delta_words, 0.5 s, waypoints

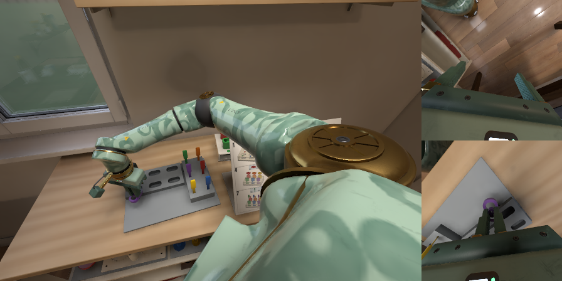R -266 535 311, -1 100 0, -98 -1 22, 11. L -470 617 -275, 0 100 0, -58 0 -81, 110. Base. Head -54 43. Camera 1415, 0 68 73, 100 0 0

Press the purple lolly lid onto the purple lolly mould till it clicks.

R right 98 up 65 away 81 cw 12 close 11 L right 0 B500500500 E500500
